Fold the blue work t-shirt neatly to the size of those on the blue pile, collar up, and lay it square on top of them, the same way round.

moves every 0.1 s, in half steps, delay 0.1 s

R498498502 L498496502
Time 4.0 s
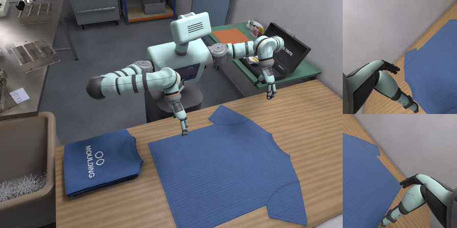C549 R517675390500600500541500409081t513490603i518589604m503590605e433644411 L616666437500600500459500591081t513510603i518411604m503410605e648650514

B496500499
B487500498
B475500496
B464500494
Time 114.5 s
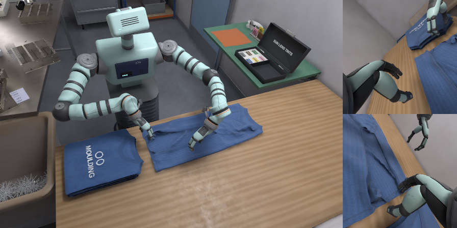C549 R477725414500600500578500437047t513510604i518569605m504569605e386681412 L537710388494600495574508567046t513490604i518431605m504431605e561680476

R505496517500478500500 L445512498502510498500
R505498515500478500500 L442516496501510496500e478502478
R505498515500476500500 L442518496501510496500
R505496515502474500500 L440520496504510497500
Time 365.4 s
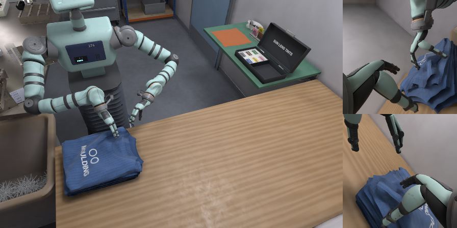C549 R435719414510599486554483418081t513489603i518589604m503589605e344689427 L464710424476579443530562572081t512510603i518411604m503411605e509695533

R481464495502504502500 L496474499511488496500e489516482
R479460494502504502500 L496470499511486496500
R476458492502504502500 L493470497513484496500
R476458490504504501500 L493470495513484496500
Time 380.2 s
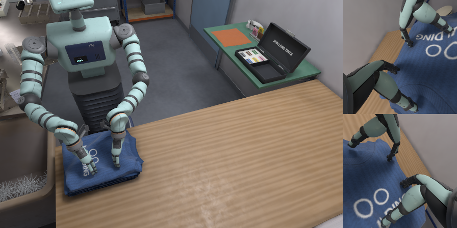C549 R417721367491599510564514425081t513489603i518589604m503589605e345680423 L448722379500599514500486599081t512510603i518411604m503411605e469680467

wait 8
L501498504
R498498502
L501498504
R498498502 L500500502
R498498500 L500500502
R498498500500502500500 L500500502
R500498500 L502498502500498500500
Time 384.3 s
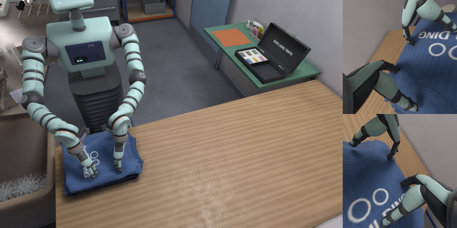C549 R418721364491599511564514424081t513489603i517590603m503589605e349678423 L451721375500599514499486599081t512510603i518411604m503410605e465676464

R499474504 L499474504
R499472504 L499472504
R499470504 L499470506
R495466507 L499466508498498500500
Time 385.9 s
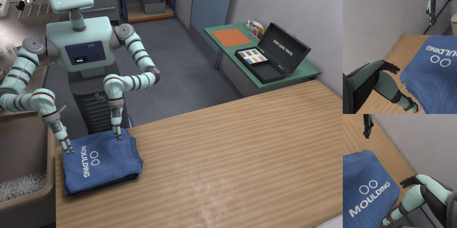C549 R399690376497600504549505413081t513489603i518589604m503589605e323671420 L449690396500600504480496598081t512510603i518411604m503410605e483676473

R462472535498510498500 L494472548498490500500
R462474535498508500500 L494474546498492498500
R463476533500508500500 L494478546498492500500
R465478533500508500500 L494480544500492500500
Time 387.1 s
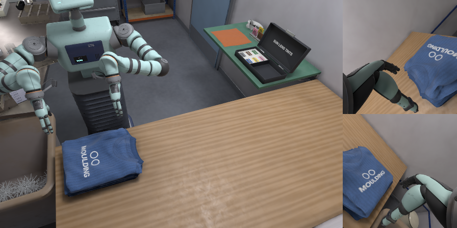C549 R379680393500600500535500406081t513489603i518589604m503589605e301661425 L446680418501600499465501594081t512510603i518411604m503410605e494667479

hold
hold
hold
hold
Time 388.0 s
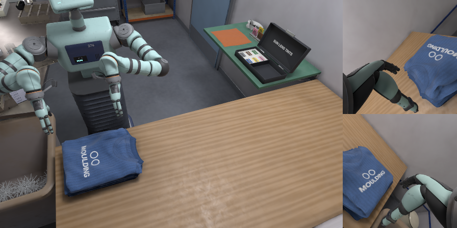C549 R379680393500600500535500406081t513489603i518589604m503589605e302661425 L446680418501600499466501594081t512510603i518411604m503410605e494667478

hold
hold
hold
hold
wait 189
done
